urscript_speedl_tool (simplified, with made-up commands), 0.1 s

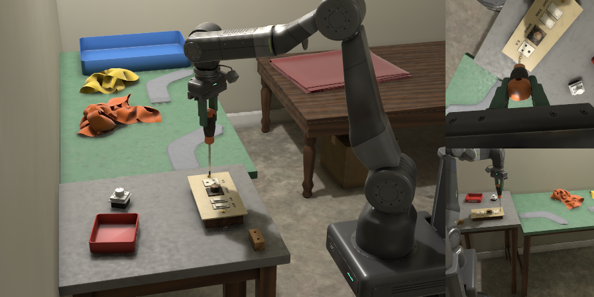R -46 744 1633, 0 100 1, -59 1 -81, 31. Base. Camera 960, 0 45 89, 100 1 0

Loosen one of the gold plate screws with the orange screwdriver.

speedl(in_tool([-0.003, 0.000, -0.027, 0.01, 0.00, 0.29]), a=5)
rq_move(205)
set_base([0.000, 0.000, 0.00])
